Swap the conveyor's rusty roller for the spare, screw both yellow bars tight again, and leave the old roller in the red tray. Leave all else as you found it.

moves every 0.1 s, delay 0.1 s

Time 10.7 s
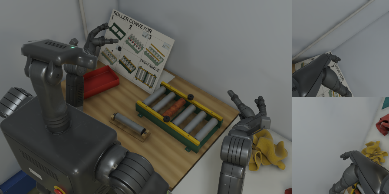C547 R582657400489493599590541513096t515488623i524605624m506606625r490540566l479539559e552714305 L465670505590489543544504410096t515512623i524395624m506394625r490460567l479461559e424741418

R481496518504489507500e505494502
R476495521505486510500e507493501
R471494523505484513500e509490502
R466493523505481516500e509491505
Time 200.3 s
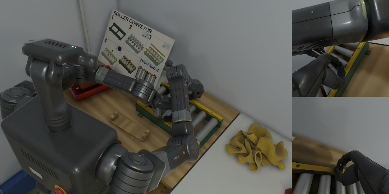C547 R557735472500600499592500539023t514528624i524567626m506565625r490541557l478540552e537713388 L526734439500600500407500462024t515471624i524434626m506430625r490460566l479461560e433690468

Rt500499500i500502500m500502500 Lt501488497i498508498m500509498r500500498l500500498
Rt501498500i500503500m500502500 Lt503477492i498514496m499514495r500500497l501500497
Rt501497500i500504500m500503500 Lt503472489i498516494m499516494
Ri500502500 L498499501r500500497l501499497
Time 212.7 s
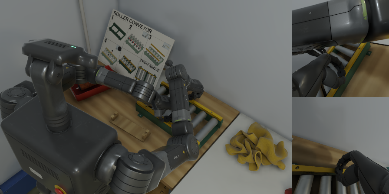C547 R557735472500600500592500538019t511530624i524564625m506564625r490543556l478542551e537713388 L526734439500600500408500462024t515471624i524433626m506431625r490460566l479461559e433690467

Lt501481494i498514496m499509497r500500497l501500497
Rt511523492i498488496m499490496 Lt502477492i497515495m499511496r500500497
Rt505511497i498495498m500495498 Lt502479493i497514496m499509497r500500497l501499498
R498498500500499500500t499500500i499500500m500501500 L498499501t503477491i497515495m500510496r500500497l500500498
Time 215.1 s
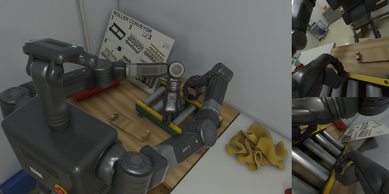C547 R558735473500600501422500562020t516530624i525566626m506564625r491540563l479539557e549694390 L527735440499600500511500599017t523468623i523436625m506436624r490457556l478458551e458681452

Lt485475489i499517494m500509497
Rr500500497l500500498
Lt493487496i499509497m500505498
L500499499500500499500t501500500i499500500m500501500
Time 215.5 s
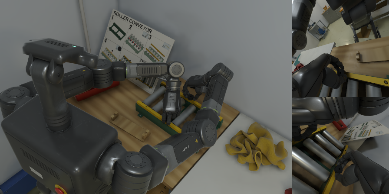C547 R558735473500600501422499562020t516530624i525566626m506564625r491540560l479540554e549694390 L527735440499600500511500599018t521468623i524436625m505435624r490457556l478458551e458681452

Rr499501498l500501498 Lt501501500i499499500m500499500
Lt500501500i499498500
Lt499502500i499498500m500498500
Rt501527489r500501499l500501499 Lt499502500i499497500m500497500
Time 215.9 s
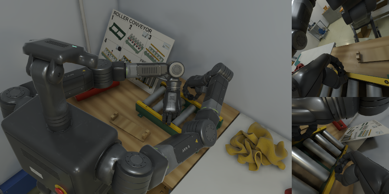C547 R558735473499600501422499562020t516530624i525566626m506564625r490541558l479541552e549694390 L527735440500600500511500599022t524471624i523434626m505434625r490457556l478458551e458681452

R499499498499510499500 L498498499500490500500t495506500i500495500m501494500r500502504l500500502
R498499498499527499500 L498498500500474500500t493506501m501496501l500501503
R498498498500542499500r500501499l500500499 L497499500500459500500t493505501r500502507l501503504e459508534
R498499498501551500500e504537465 L497499500500449500500l501502505
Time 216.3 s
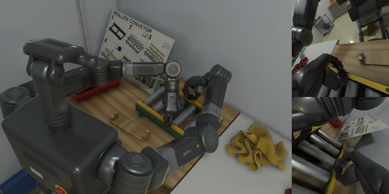C547 R557735472500600499435501576020t512530623i525566625m507564625r490541557l478542551e550697386 L527735440500600500491500600033t518477624i523429626m506429625r490459559l478459553e454682456

R499499499501557500500t507526490r500501499e495536474 L498498499500443500500r500500504l500500503
R499498499501555500500 L498498499500445499500t499500500r500500502l500500503e457491528
R500498499500550499500t514524491i497488496 L498498499500451499500r500500502
R500498499500546500500t517523492m498486494 L498499499500455499500r500500502
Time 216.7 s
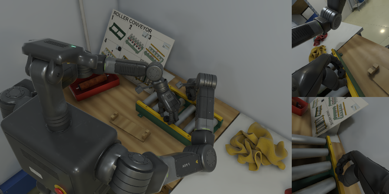C547 R557735472500600500499500600017t505532622i525563625m507565625r490542556l478542551e550711376 L526735440499600501429499570035t516478625i523428626m506429626r490459564l478461558e437682468

R500498499500545500500i497490497 L499499498499456499500r500500502l501500501
R499498499500544500500t519521493 L499499497499457499500e489499505
R498498499499544500500t520520493m499488495 L499499497499457500500l500500501e495522498
R497498500499550500500t520518494m500492496e478498527 L499499498500451500500e502545490
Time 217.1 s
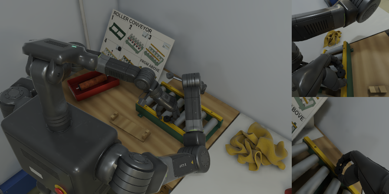C547 R558735472500600500553500585013t507534622i524565625m506559623r490542556l478542551e545715377 L526735439500600500402500522035t515478625i523428626m506429626r490459566l479461559e430676472

R492497503500555500500t517514495i498487496m501500500 L499498500500445500500e512542484
R492497504500542499500t508514496i498487497m500499501 L498498502500457499500
R491496506500522499500t507511498i499490498 L499498502501477499500
Rt508507499i499491498m500499501 L498499502501493500500
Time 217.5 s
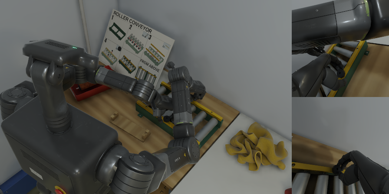C547 R559735470500600500592500540005t507539621i524562625m506555622r490542556l478542551e538714386 L527734439500600499407500464035t515478625i523428626m506429626r490459566l478461560e432690468

Rt510503500i499493498m500501501
Rt510500501i499494499m500502502
Rt510499502i500495499m500503502
Rt510498502i500496499r500500501l501499501
Rt511498502m500503501r500500503l501499502
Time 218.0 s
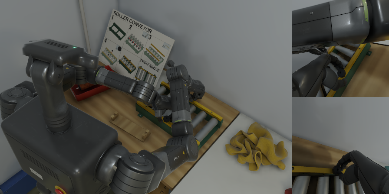C547 R559735471501600500593499537007t505537622i524562626m506556624r490542556l478542551e536714388 L527734439500600500408500461035t515478625i523428626m506429626r490459566l478461560e433690467

Rt511497502i500497499r500499504l501499503
Rr500499504l500499503 L499500501
Rt511497502l500499503
Rt511497502r500499503l500499503
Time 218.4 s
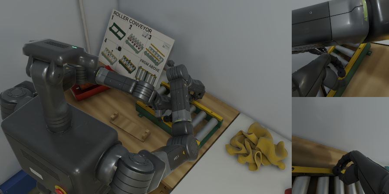C547 R559735471501600499593499537010t504536622i524562626m506559625r490541560l479541554e536714388 L527734439500600500408500461035t515478625i523428626m506429626r490459566l478461560e433690467

Ri499498499 L498499501
Rm501501500
Rr500500501l501500501
Rt511496502i500498500m500502501 Lt500501500m500499500
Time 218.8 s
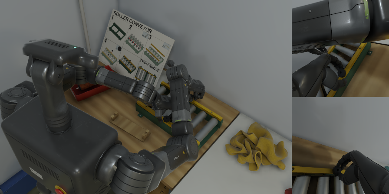C547 R559735471501600499593499537011t504535622i523562626m506559625r490541563l479539557e536713388 L527735439500600500408500461035t515478625i523428626m506429626r490459566l478461560e433690467

Rt511492502i500502500m500506501r500500502l500500502
R492498504501498501500t511488502i500507500m500510500 L498498500500499500500
Rt510489501i500509499m500511499r500500502l500500502
Rt506494500i500507499m500508500r500500502
R499500500i500504500
